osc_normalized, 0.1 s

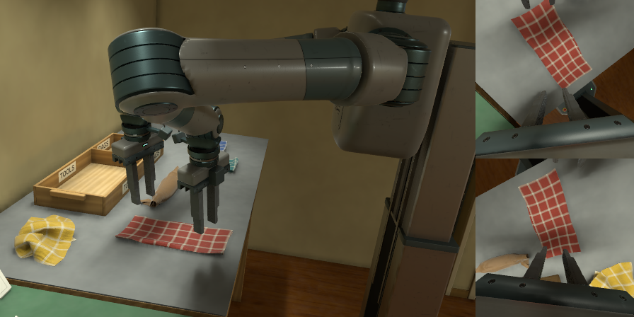R 584 36 105, -7 -14 -99, 46 88 -16, 40. L 399 129 104, -7 -15 -99, -46 -87 17, 40. Base. Camera 253 1049 604, 9 -94 -34, -99 -13 10

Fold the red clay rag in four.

[-0.034, -0.048, 0.013, 0.032, -0.014, -0.102, 0.37, 0.030, 0.001, 0.007, 0.022, -0.028, -0.101, 0.37, 0.000, 0.000, 0.000]
